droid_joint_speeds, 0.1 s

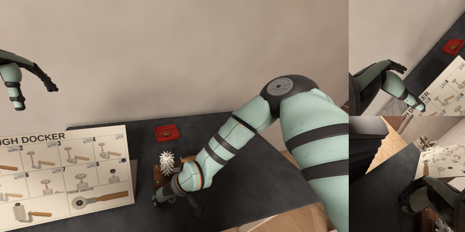R joints 120 39 -131 126 0 -15 105, 350 -14 18, 0 0 -100, 8 100 0, 21, tips 12 23 104, 20 56 105, 5 57 105. L joints 109 87 -55 107 129 -113 85, 490 275 397, 0 0 -100, -100 0 0, 81, tips 13 10 103, 18 -89 104, 3 -90 105. Torso joints 194. Base. Camera 187 -12 530, 81 -13 -58, -14 -99 3

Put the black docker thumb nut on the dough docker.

[0.38, 0.13, 0.01, 0.03, -0.16, 0.56, -0.17, 0.92, 0.000, 0.000, 0.000, 0.000, 0.000, 0.000, 0.000, 0.000, 0.000, 0.00, -0.01, 0.00, -0.02, 0.00, 0.00, -0.01, 0.00, 0.000, 0.000, 0.000, 0.000, 0.000, 0.000, 0.000, 0.000, 0.000, -0.002, 0.000, 0.000, 0.00]
